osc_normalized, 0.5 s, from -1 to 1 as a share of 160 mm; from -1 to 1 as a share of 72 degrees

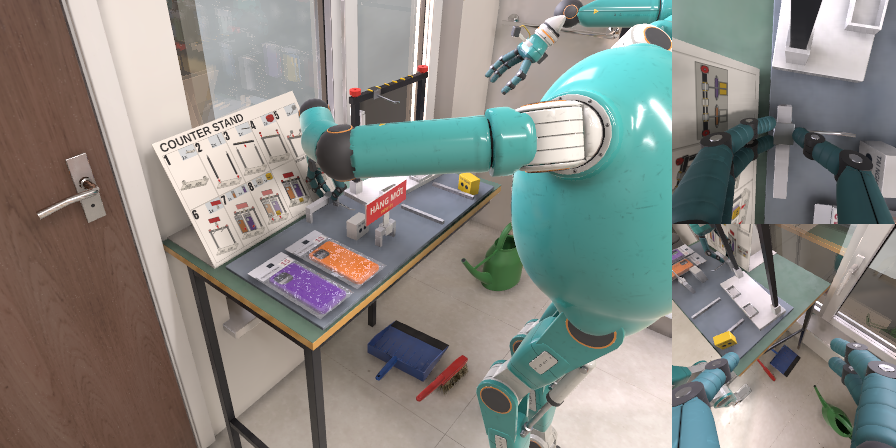R 384 -339 244, 48 47 -74, 70 -71 0, 100, tips 0 -59 146, 12 58 147, -12 58 147. L 563 184 60, 6 -21 -98, -100 -1 -6, 17, tips 0 18 144, 12 -17 146, -12 -17 146. Base. Camera -206 1001 713, 56 -61 -55, -75 -66 -3

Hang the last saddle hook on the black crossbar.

[0.000, 0.000, 0.000, 0.000, 0.000, 0.000, -0.60, 0.000, 0.000, 0.000, 0.000, 0.000, 0.000, 0.000, 0.000, 0.000, -0.147, -0.008, 0.496, -0.001, 0.015, -0.019, 0.96, 0.000, 0.000, 0.000, 0.000, 0.000, 0.000, 0.000, 0.000, 0.000, 0.000, 0.000, 0.000]
